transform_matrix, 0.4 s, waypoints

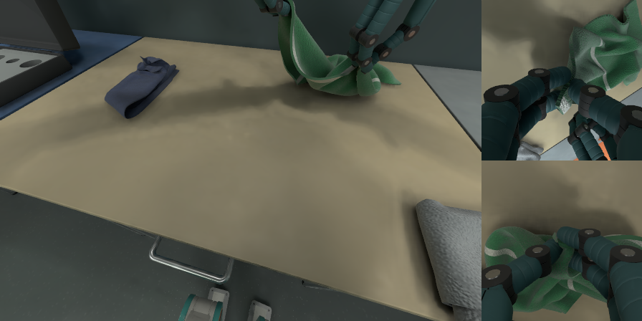R 528 -115 251, 6 2 -100, -44 90 -1, 0, tips 0 -7 146, 12 4 147, -12 7 147. L 541 50 312, 18 -38 -91, 78 -50 37, 0, tips 0 12 146, 12 0 146, -12 -3 146. Base. Head 15 54. Camera 179 19 372, 57 15 -81, 26 -97 0
right matrix: -0.894 -0.444 0.063 0.528 -0.444 0.896 0.016 -0.115 -0.063 -0.014 -0.998 0.251; gripper: 0.000; thumb: 0.000 -0.007 0.146; index: 0.012 0.004 0.147; middle: -0.012 0.007 0.147
left matrix: 0.593 0.785 0.182 0.541 0.778 -0.499 -0.381 0.050 -0.208 0.368 -0.906 0.312; gripper: 0.000; thumb: 0.000 0.012 0.146; index: 0.012 0.000 0.146; middle: -0.012 -0.003 0.146
base: 0.000 0.000 0.000
head: 0.261 0.941

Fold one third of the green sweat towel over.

right matrix: -0.827 -0.478 0.294 0.536 -0.470 0.877 0.104 -0.107 -0.308 -0.052 -0.950 0.330; thumb: 0.000 0.017 0.132; index: 0.012 -0.013 0.137; middle: -0.012 -0.013 0.138
left matrix: 0.440 0.828 0.348 0.543 0.891 -0.352 -0.287 0.087 -0.115 0.436 -0.892 0.356; thumb: 0.000 0.001 0.141; index: 0.012 0.008 0.143; middle: -0.012 0.004 0.143
head: 0.261 0.940
